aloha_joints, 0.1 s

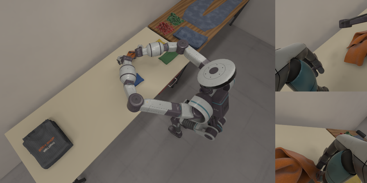R joints 122 15 -94 68 43 -103 110, 958 -104 848, 11 -19 -98, 49 -85 22, 2, tips 22 48 151, 30 71 154, 6 71 153. L joints 138 41 -107 85 76 -51 42, 939 198 920, 3 0 -100, -98 17 -3, 38, tips 21 -29 153, 29 -87 154, 6 -88 155. Torso joints 304. Base. Camera 218 776 2178, 28 -33 -90, -73 -68 2
[2.413, 0.719, -1.870, 1.478, 1.319, -0.897, 0.726, 0.32, 0.021, -0.029, 0.153, 0.029, -0.087, 0.154, 0.006, -0.088, 0.155, 2.130, 0.266, -1.642, 1.184, 0.751, -1.806, 1.911, 0.02, 0.022, 0.048, 0.151, 0.030, 0.071, 0.154, 0.006, 0.071, 0.153, 0.304, 0.000, 0.000, 0.000]

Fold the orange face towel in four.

[2.413, 0.719, -1.870, 1.478, 1.319, -0.897, 0.726, 0.32, 0.021, -0.029, 0.153, 0.029, -0.088, 0.154, 0.006, -0.088, 0.155, 2.138, 0.267, -1.635, 1.186, 0.753, -1.815, 1.904, 0.00, 0.022, 0.054, 0.149, 0.030, 0.065, 0.152, 0.006, 0.069, 0.153, 0.304, 0.000, 0.000, 0.000]
